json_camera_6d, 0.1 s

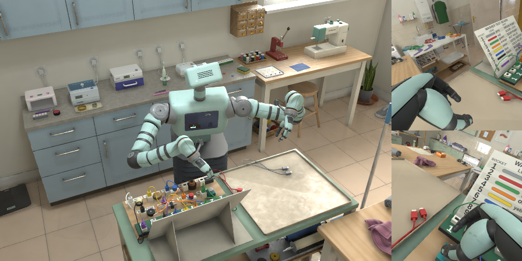R 72 219 1861, 38 66 64, 50 44 -75, 15, tips 13 20 105, 13 59 105, 5 37 62. L 408 33 1895, -48 78 41, -16 -54 83, 16, tips 13 -19 105, 12 -59 105, 5 -36 62. Base. Camera 1320, -2 -84 -55
{"right": {"position": [0.072, 0.219, 1.861], "rotation": [0.781, -0.603, 0.163, 0.497, 0.442, -0.747], "gripper": 0.015, "thumb": [0.013, 0.020, 0.105], "index": [0.013, 0.059, 0.105], "middle": [0.005, 0.037, 0.062]}, "left": {"position": [0.408, 0.033, 1.895], "rotation": [-0.863, -0.331, -0.381, -0.160, -0.537, 0.828], "gripper": 0.016, "thumb": [0.013, -0.019, 0.105], "index": [0.012, -0.059, 0.105], "middle": [0.005, -0.036, 0.062]}, "base": [0.000, 0.000, 0.000]}

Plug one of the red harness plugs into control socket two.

{"right": {"position": [0.093, 0.217, 1.869], "rotation": [0.804, -0.592, -0.054, 0.311, 0.497, -0.810], "gripper": 0.016, "thumb": [0.013, 0.020, 0.105], "index": [0.013, 0.059, 0.105], "middle": [0.005, 0.037, 0.063]}, "left": {"position": [0.408, 0.033, 1.895], "rotation": [-0.863, -0.331, -0.381, -0.160, -0.537, 0.829], "gripper": 0.016, "thumb": [0.013, -0.019, 0.105], "index": [0.012, -0.059, 0.106], "middle": [0.005, -0.037, 0.062]}, "base": [0.000, 0.000, 0.000]}
